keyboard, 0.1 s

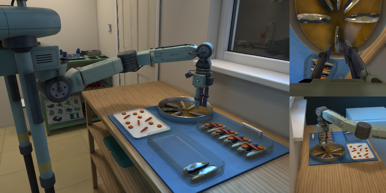R 258 376 947, 0 100 0, 68 0 73, 36. Base. Camera 451, 0 34 94, 100 0 0

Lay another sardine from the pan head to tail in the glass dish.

> f2
